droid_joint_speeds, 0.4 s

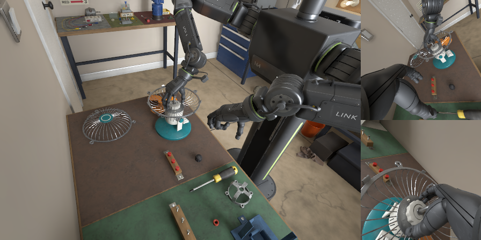R joints 115 41 -139 131 39 -56 105, 447 -145 145, -2 -1 -100, 100 9 -2, 64, tips 13 1 105, 20 78 105, 5 77 105, -8 34 55, -18 32 50. L joints 119 64 -119 126 99 -43 -2, 430 151 258, 0 0 -100, -50 87 0, 66, tips 13 0 105, 20 -78 106, 5 -78 105, -8 -34 56, -18 -33 50. Torso joints 734. Base. Camera 740 428 651, -36 -64 -68, -89 44 6

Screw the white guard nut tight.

[0.18, 0.11, -0.27, -0.42, 1.51, 1.37, -2.95, 0.20, 0.000, 0.000, 0.000, 0.000, 0.000, 0.000, 0.000, 0.000, 0.000, 0.000, 0.000, 0.000, 0.000, 0.000, 0.000, 0.00, 0.00, 0.00, -0.01, 0.00, 0.00, -0.01, 0.18, 0.000, 0.000, 0.000, 0.000, 0.000, 0.000, 0.000, 0.000, 0.000, 0.000, 0.000, 0.000, 0.000, 0.000, 0.000, 0.000, 0.000, 0.000, 0.000]
